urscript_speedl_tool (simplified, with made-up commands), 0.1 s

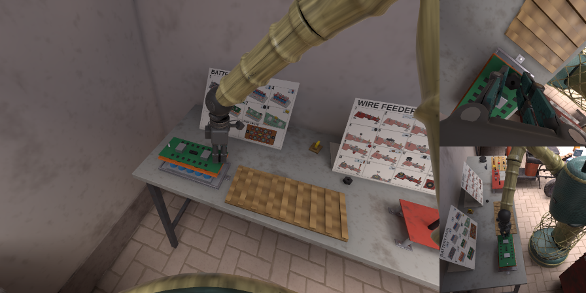R -1 551 537, 0 100 0, 0 0 -100, 27. Base. Camera 668, 0 68 73, 100 0 0

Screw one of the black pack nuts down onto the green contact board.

speedl(in_tool([0.000, 0.000, 0.000, 0.00, -0.02, 0.09]), a=5)
rq_move(233)
set_base([0.000, 0.000, 0.00])
